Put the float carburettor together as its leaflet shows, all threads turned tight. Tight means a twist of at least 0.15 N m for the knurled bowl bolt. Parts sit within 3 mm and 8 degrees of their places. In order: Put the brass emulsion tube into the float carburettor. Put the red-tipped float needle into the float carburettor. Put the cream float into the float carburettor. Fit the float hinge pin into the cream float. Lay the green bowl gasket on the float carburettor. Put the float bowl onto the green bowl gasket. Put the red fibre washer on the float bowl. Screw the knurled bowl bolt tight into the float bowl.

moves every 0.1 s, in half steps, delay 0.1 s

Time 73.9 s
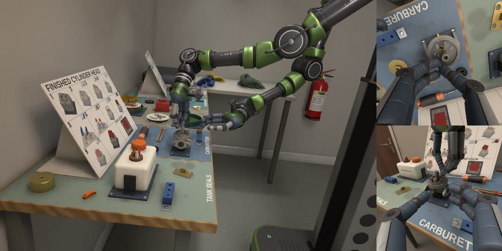C521 R526582482410515459458497591033t500474645i512525647m488524647e638527545 L498580474502600494453496412000t500508646i512493647m488496646e583500464

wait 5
L504502501
hold
L504504501
L504504501
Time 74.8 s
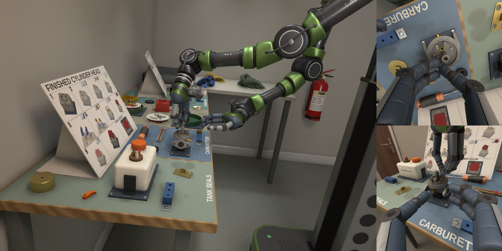C521 R526582482410515459458497591033t500474645i512525647m488524647e638527545 L498581474502600494453496412000t500508646i512493647m488496646e583500464

hold
L503502503
hold
L502500505
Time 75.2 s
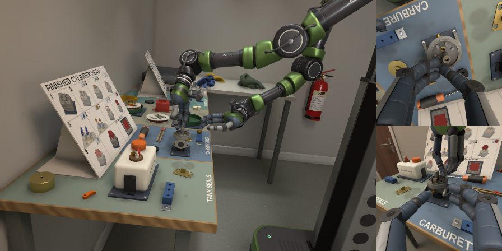C521 R526582482410515459458497591033t500474645i512525647m488524647e638527545 L498582475502600494453496412000t500508646i512493647m488496646e583499465

L500498504
L500498506
L502496507
L504498508
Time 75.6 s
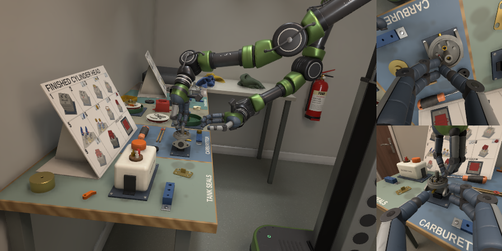C521 R526582482410515459458497591033t500474645i512525647m488524647e638527545 L498582476502600494453496412000t500508646i512493647m488496646e582498465

L504498506
L504498506
hold
L503498503
